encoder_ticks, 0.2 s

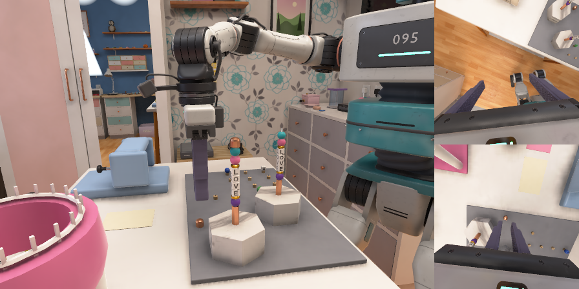R joints 100 18 -113 57 -71 79 -114, 598 -163 865, -1 -1 -100, -51 -86 1, 25. L joints 131 55 -100 115 -59 101 -118, 355 234 1065, 0 0 -100, 0 -100 0, 128. Torso joints 306. Base. Camera 868 231 1078, -60 -76 -25, -78 63 -2
3187,2247,758,2694,1245,2951,752,25,3533,2671,914,3359,1378,3201,701,128,306,0,0,2048

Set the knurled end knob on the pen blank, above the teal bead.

3151,2234,753,2666,1231,2921,741,25,3533,2671,914,3359,1379,3202,701,128,306,0,0,2048
